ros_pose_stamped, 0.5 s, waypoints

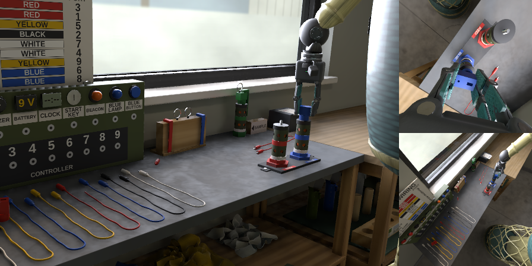R 507 -543 169, 0 0 -100, 98 20 0, 36. Base. Camera 5 784 423, 54 -80 -24, -82 -57 5
pose: {position: {x: 0.5068, y: -0.5430, z: 0.1690}, orientation: {x: 0.634, y: 0.773, z: 0.001, w: 0.000}}
gripper: {position: 0.0359}
base: {forward: 0.0000, left: 0.0000, turn_left: 0.000}

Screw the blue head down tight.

pose: {position: {x: 0.5078, y: -0.5398, z: 0.1694}, orientation: {x: 0.937, y: 0.351, z: 0.002, w: 0.000}}
gripper: {position: 0.0263}
base: {forward: 0.0000, left: 0.0001, turn_left: 0.000}
